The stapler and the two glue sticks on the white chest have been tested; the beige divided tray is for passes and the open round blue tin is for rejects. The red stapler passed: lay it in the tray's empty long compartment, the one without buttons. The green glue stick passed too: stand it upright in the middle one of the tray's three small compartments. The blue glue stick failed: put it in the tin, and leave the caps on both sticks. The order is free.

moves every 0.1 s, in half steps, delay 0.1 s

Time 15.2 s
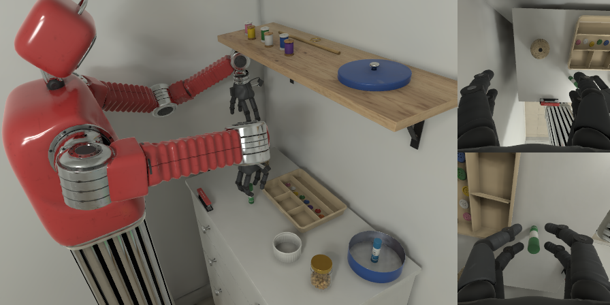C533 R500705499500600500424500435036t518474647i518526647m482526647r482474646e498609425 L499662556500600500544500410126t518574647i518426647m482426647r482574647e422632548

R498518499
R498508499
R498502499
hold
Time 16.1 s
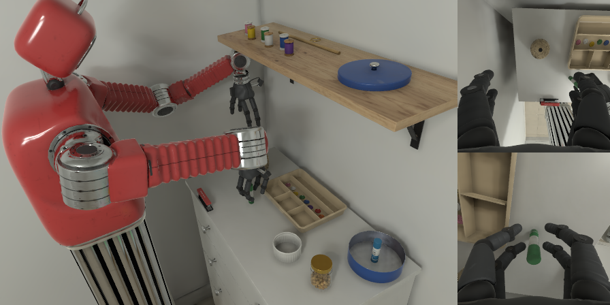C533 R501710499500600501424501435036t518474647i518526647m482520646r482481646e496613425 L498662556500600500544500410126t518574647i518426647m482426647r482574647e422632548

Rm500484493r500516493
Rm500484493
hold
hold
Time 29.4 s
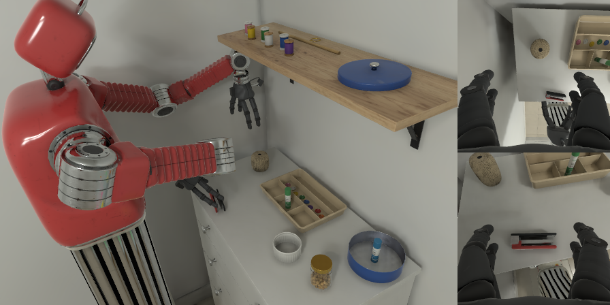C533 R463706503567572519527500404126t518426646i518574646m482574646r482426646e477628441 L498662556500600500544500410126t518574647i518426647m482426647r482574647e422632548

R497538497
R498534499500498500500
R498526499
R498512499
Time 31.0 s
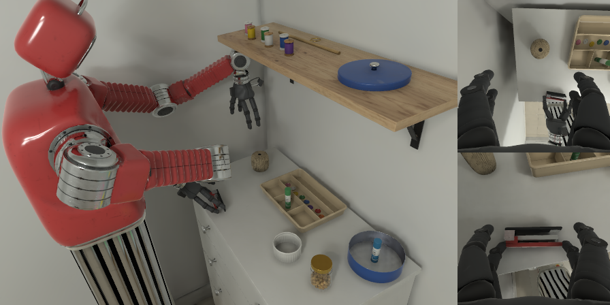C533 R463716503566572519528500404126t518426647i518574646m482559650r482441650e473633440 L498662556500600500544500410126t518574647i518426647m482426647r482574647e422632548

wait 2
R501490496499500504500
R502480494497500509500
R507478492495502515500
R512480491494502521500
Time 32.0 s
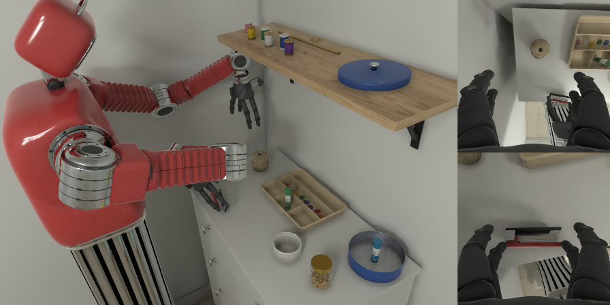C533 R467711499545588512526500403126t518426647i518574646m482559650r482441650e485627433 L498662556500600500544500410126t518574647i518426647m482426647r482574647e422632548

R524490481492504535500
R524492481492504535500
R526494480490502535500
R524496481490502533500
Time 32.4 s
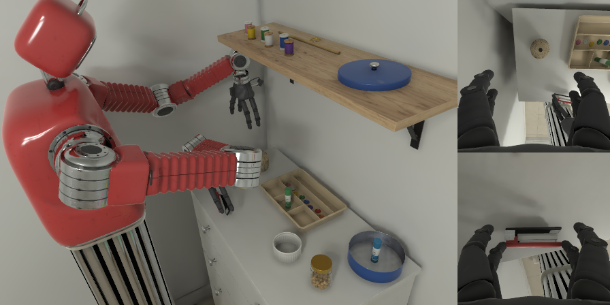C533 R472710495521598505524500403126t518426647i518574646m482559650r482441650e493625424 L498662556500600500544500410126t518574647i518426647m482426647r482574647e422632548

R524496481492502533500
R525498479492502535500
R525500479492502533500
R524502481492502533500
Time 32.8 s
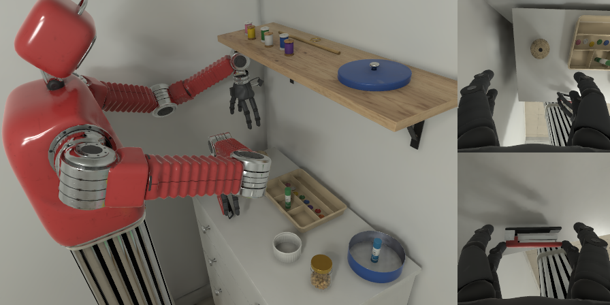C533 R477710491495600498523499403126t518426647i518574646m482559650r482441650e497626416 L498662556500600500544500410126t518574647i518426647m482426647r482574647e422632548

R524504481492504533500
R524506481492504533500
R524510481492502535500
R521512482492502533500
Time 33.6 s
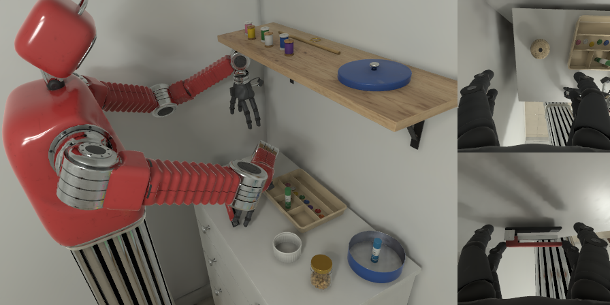C533 R484715484450586490520500402126t518426647i518574646m482559650r482441650e493633416 L498662556500600500544500410126t518574647i518426647m482426647r482574647e422632548

R501508498499500508500
R498506499499500504500
R498502499
hold
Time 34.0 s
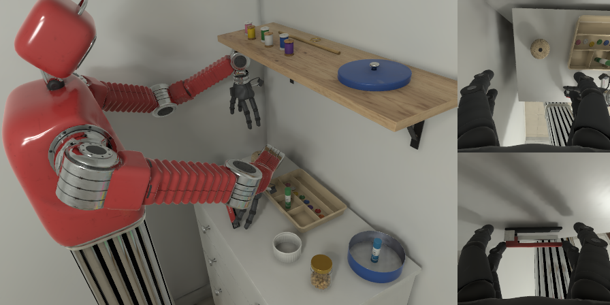C533 R485716484445583489520500402126t518426647i518574646m482559650r482441650e490635419 L498662556500600500544500410126t518574647i518426647m482426647r482574647e422632548

hold
Rm500503501r500497501
Rm500501501r500499501
R496500499m500499502r500501502
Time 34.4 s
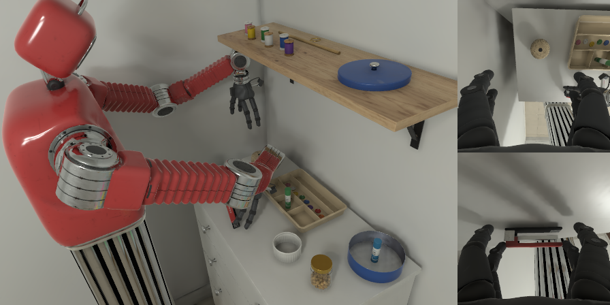C533 R485716484445583489520500402126t518426647i518574646m482561650r482440650e490635419 L498662556500600500544500410126t518574647i518426647m482426647r482574647e422632548

Rm500500501r500500501
Rm500503500r500496500
Rm500506499r500492498
Rm500510497r500489497
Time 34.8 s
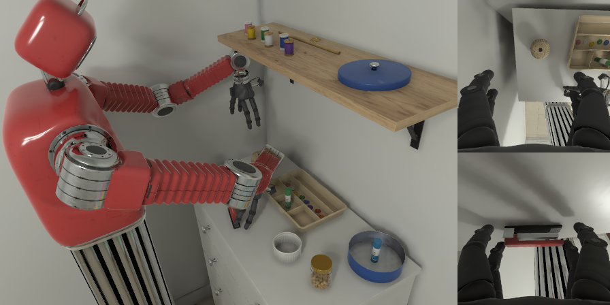C533 R484717484446583489520500402126t518426647i518574646m482563651r482437651e490635419 L498662556500600500544500410126t518574647i518426647m482426647r482574647e422632548

Rm500513495r500487495
hold
Rm500507497
hold
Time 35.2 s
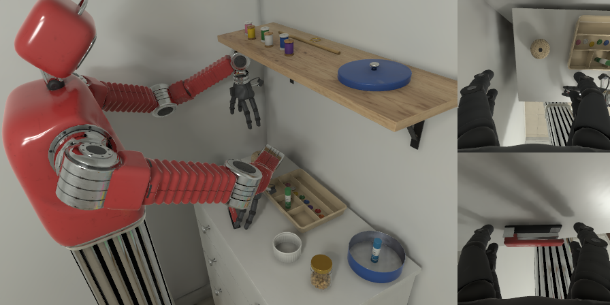C533 R485717484446583489520500402126t518426646i518574646m482575647r482424647e490635419 L498662556500600500544500410126t518574647i518426647m482426647r482574647e422632548

Rr500499499
R498496499m500497500r500503500
R498488499501500498500r500503501
R498480499502500494500
R499480497503500486500
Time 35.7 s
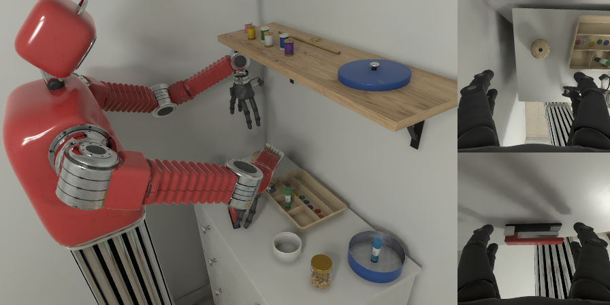C533 R484716484446584489520500402126t518426646i518574646m482574646r482425646e491634419 L498662556500600500544500410126t518574647i518426647m482426647r482574647e422632548

R496484499504500478500
R494486498506500470500
R494484498508500465500
R492484497508500465500
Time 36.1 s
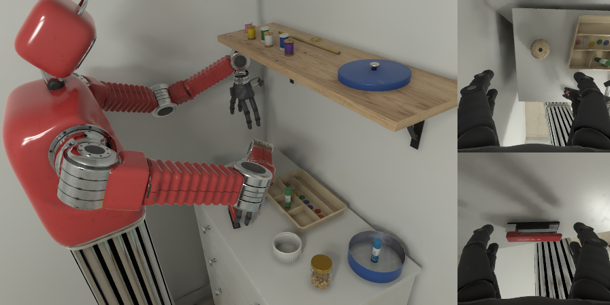C533 R485713484463593492520500402126t518426646i518574646m482573646r482426647e496631412 L498662556500600500544500410126t518574647i518426647m482426647r482574647e422632548

R494484498508502465500
R494484498506502464500
R494484500506500464500
R494486500506500464500
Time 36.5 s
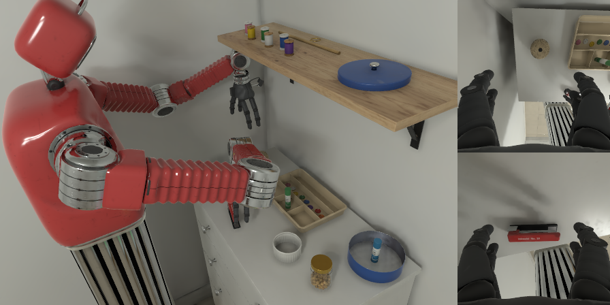C533 R485710483486599497519500402126t518426646i518574646m482573646r482426647e501626407 L498662556500600500544500410126t518574647i518426647m482426647r482574647e422632548

R492486497508500465500
R494486498508500465500
R494486498506500466500
R492486499506500466500
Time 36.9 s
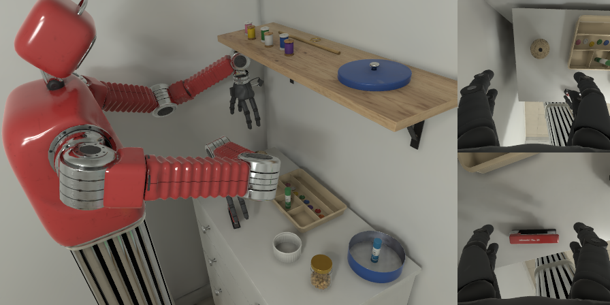C533 R484708483516599504519500402126t518426646i518574646m482573646r482426647e502622408 L498662556500600500544500410126t518574647i518426647m482426647r482574647e422632548

R492486497506500464500
R492488497507500469500
R494492498505500474500
R492496499503500480500
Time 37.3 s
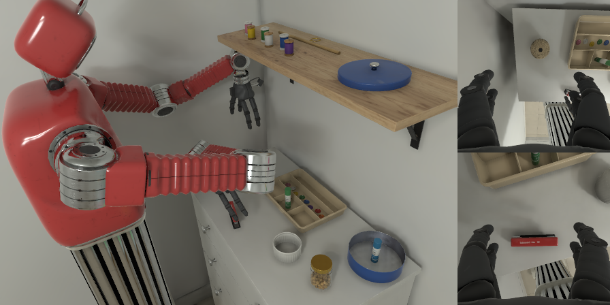C533 R484705483539592508519501402126t518426646i518574646m482573646r482426647e501621413 L498662556500600500544500410126t518574647i518426647m482426647r482574647e422632548

R492498497503500486500
R494498498501500492500
R497498497500500494500
hold
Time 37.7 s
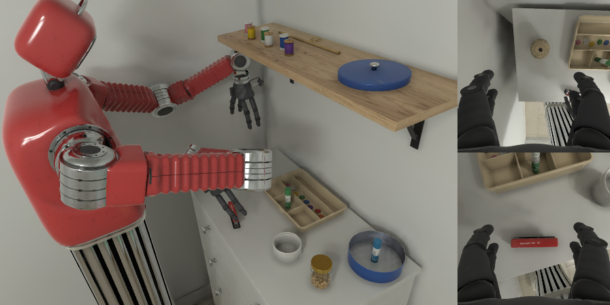C533 R483705483548587509519500402126t518426646i518574646m482573646r482426647e499622416 L498662556500600500544500410126t518574647i518426647m482426647r482574647e422632548

hold
R498510499
R498522499
R496528499500498500500
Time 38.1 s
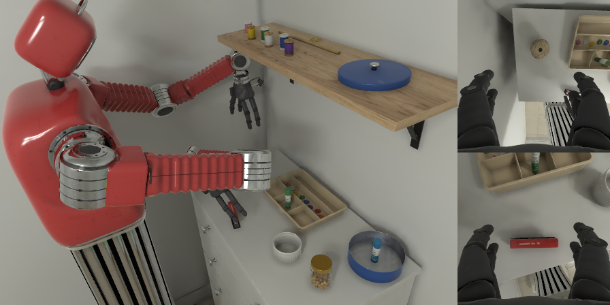C533 R483707483549587509519500402126t518426646i518574646m482573646r482426647e498623416 L498662556500600500544500410126t518574647i518426647m482426647r482574647e422632548

R498526499
R498518499
R498508499
hold
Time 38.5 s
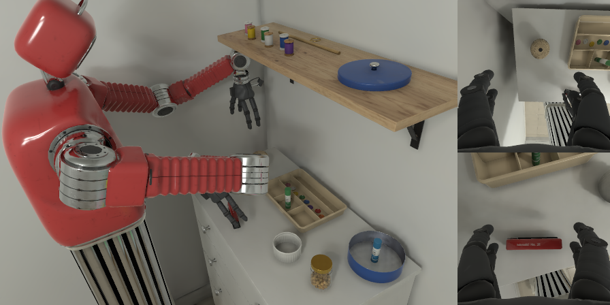C533 R483712483549587510520500402126t518426646i518574646m482573646r482426647e497626416 L498662556500600500544500410126t518574647i518426647m482426647r482574647e422632548

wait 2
Rm500494501r500502500
Rm500481505r500516504
Rm500481505r500517505
Rm500481504r500517504
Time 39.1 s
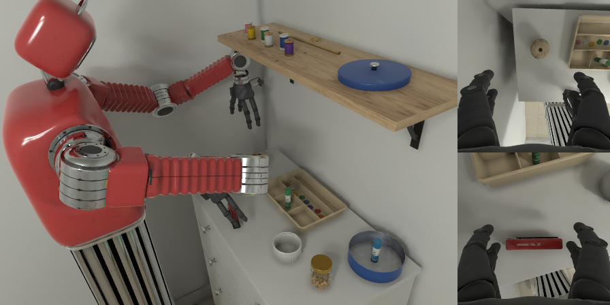C533 R483712483549587510520500402126t518426647i518574646m482564649r482434649e497626416 L498662556500600500544500410126t518574647i518426647m482426647r482574647e422632548

Rm500485502r500513502
Rm500481502r500514502
Rm500481502r500514502
R498498499
Rr500515502
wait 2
R500482500
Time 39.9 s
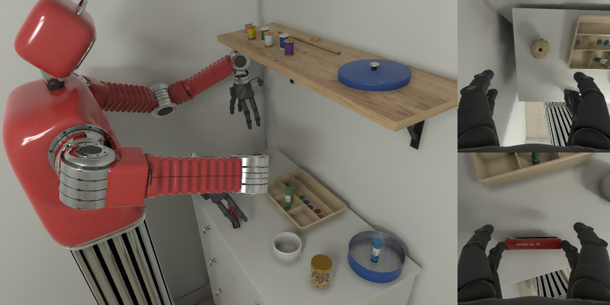C533 R483712483549587510520500402126t518426647i518574646m482557650r482439650e497626416 L498662556500600500544500410126t518574647i518426647m482426647r482574647e422632548

R502464501
R508446501500498500500
R516432502500496500500
R537422505500494500500e526444488
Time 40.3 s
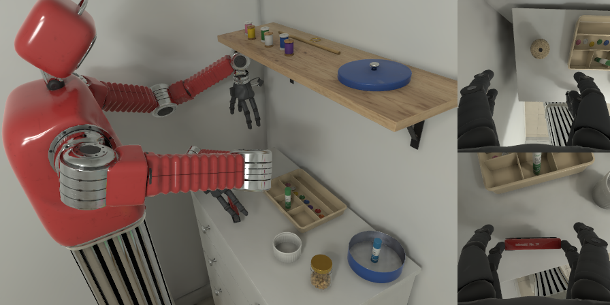C533 R484704483549587511521500402126t518426647i518574646m482557651r482439650e499622416 L498662556500600500544500410126t518574647i518426647m482426647r482574647e422632548

R556422509500494500500e528436480
R576430514500492500500
R586448516500492500500
R594462517500492500500
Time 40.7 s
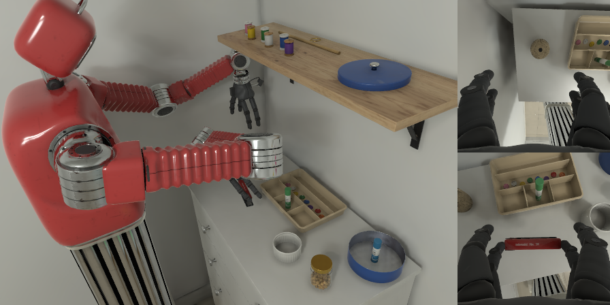C533 R498689486548587513526500403126t518426647i518574646m482557651r482439650e505610411 L498662556500600500544500410126t518574647i518426647m482426647r482574647e422632548

R600472519500492500500
R598486518501492498500
R600490519501492498500
R601496519500492500500
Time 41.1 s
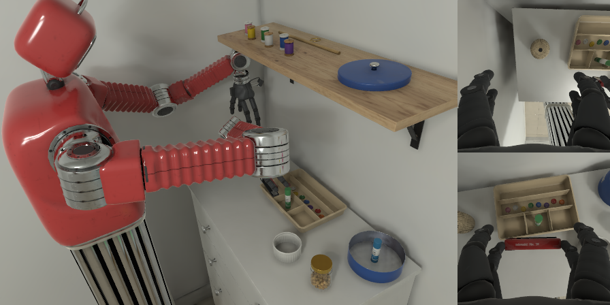C533 R517685490547587515531500405126t518426647i518574646m482557651r482439650e507604406 L498662556500600500544500410126t518574647i518426647m482426647r482574647e422632548

R598500518500492500500
R600504519501492498500
R598510518501492498500
R595520519503492499500
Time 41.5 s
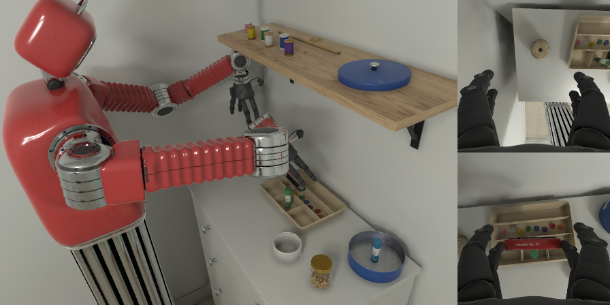C533 R543686494546587518537499407126t518426647i518574646m482557651r482439650e507605407 L498662556500600500544500410126t518574647i518426647m482426647r482574647e422632548

R589528517503492499500
R572538513501492498500
R548540509501494498500
R528540506
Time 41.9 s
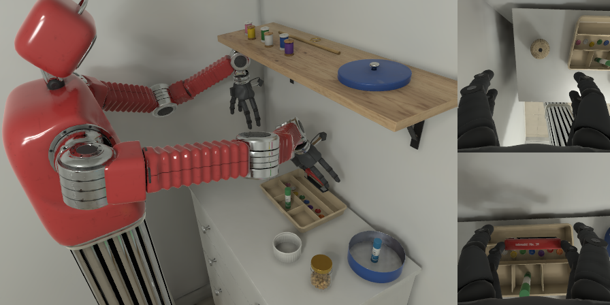C533 R561693498545587521543500409126t518426647i518574646m482557651r482439650e503611414 L499662556500600500544500410126t518574647i518426647m482426647r482574647e422632548

R511534504500498500500
R501522503
R500510500
R498504499501500498500
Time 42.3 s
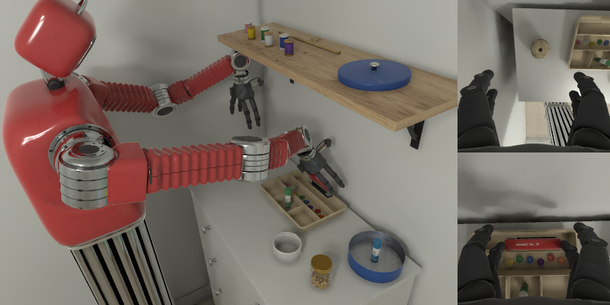C533 R564700499544587522544500410126t518426647i518574646m482557651r482439650e498617420 L498662556500600500544500410126t518574647i518426647m482426647r482574647e422632548

hold
hold
hold
R496514499
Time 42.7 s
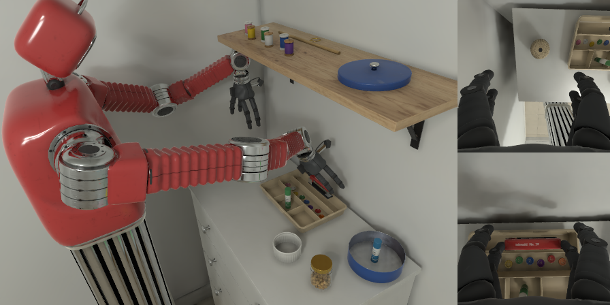C533 R564700499545587522544500410126t518426647i518574646m482557651r482439650e498618421 L498662556500600500544500410126t518574647i518426647m482426647r482574647e422632548

R497534497
R496542499
R498538499
R497526501
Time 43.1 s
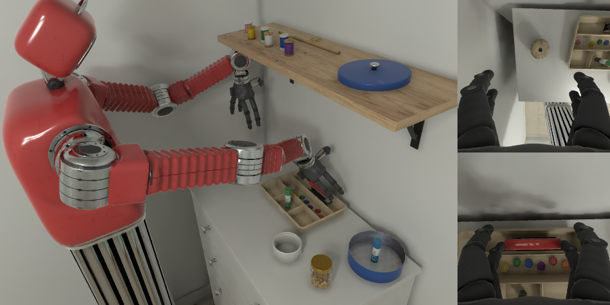C533 R564708499545587522544500410126t518426647i518574646m482557651r482439650e494622424 L499662556500600500544500410126t518574647i518426647m482426647r482574647e422632548

R496514499
hold
hold
hold
hold
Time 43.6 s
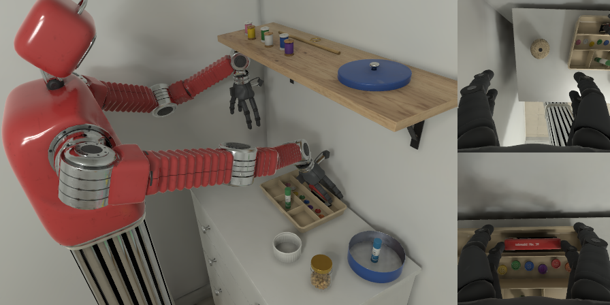C533 R563711499545587522544500410126t518426647i518574646m482556651r482438650e490626427 L498662556500600500544500410126t518574647i518426647m482426647r482574647e422632548

Rm500506500r500498501
Rm500503501r500499501
Rm500501501r500501502
Rm500504500r500499501
Rm500506499r500498500
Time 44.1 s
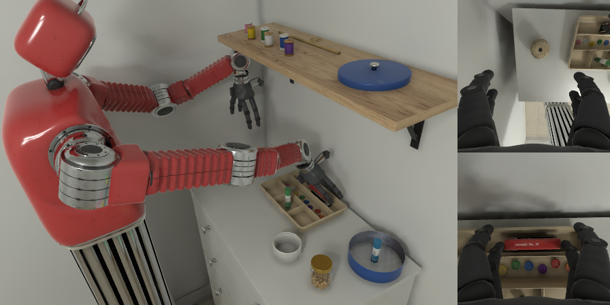C533 R564711499545587522544500410126t518426647i518574646m482559652r482436651e490626427 L498662556500600500544500410126t518574647i518426647m482426647r482574647e422632548

Rm500507499r500493498
Rm500507498r500490496
Rm500511497r500489496
Rm500510496
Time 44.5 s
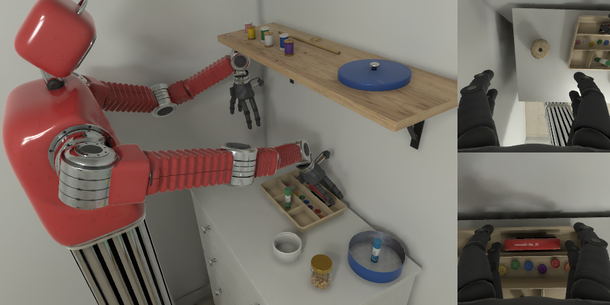C533 R564711498545587522544500410126t518426646i518574646m482567650r482428649e490626427 L498662556500600500544500410126t518574647i518426647m482426647r482574647e422632548

Rm500508496r500496498
Rm500507496r500497498
Rr500496497
R498494499m500501498r500503500
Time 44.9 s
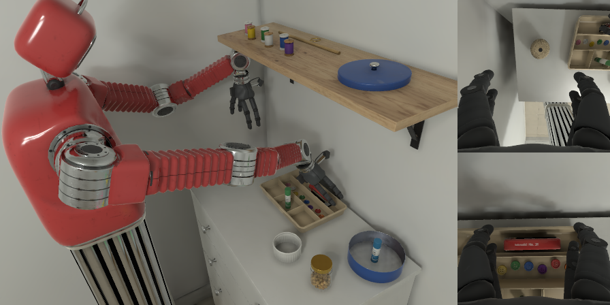C533 R564711498545587522544500410126t518426646i518574646m482574648r482422646e490626427 L498662556500600500544500410126t518574647i518426647m482426647r482574647e422632548

R498482499500498500500m500499499
R499468497m500499498
R499448497500500500500m500502497
R495432496
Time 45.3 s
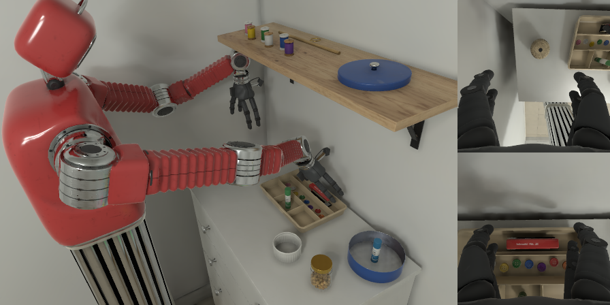C533 R564708499545587522544500410126t518426646i518574646m482571650r482425646e493623424 L498662556500600500544500410126t518574647i518426647m482426647r482574647e422632548

R492418493m500503498
R485410488
R474410478
R461426467
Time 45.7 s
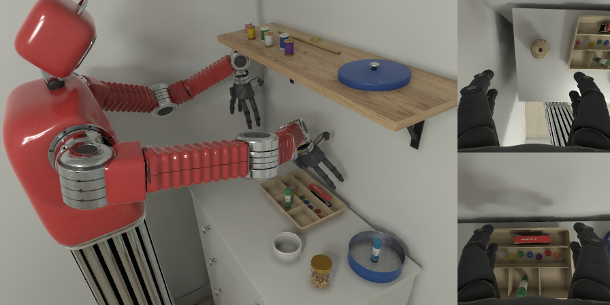C533 R562689497545586522544500410126t518426647i518574646m482574647r482426646e503612414 L498662556500600500544500410126t518574647i518426647m482426647r482574647e422632548

R453456460
R454484462e518476455
R464496470
R477498481
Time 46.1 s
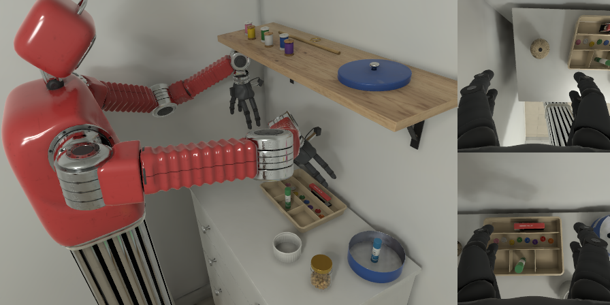C533 R552682489545586522544500410126t518426647i518574646m482574647r482426646e509603401 L498662556500600500544500410126t518574647i518426647m482426647r482574647e422632548

R487500489
R495498496
hold
hold
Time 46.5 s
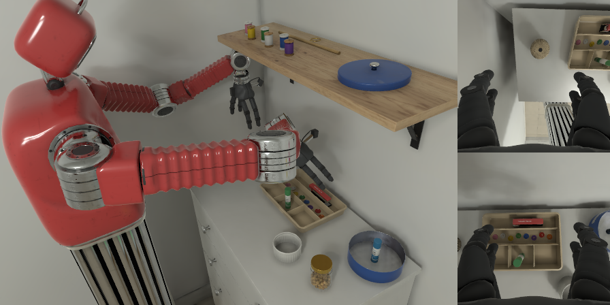C533 R550682487545587522544500410126t518426647i518574646m482574647r482426646e510602398 L498662556500600500544500410126t518574647i518426647m482426647r482574647e422632548

hold
hold
hold
hold
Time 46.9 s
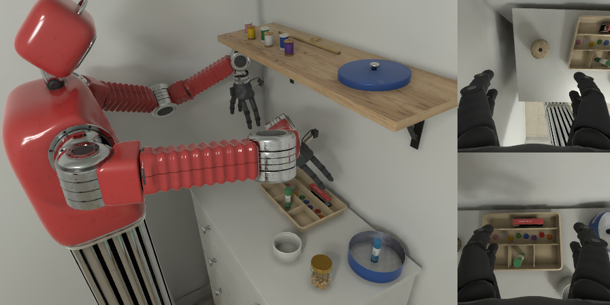C533 R550682487545587522544500410126t518426647i518574646m482574647r482426646e510602399 L498662556500600500544500410126t518574647i518426647m482426647r482574647e422632548

hold
hold
hold
hold
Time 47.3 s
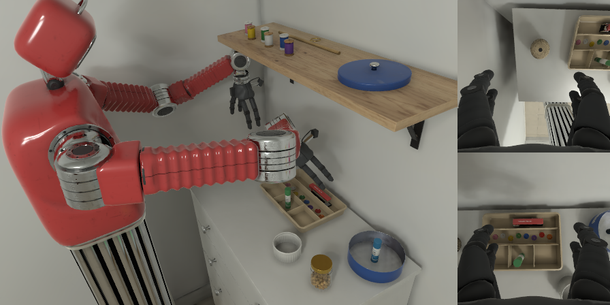C533 R550682487545587522544500410126t518426647i518574646m482574647r482426646e510602399 L498662556500600500544500410126t518574647i518426647m482426647r482574647e422632548

done
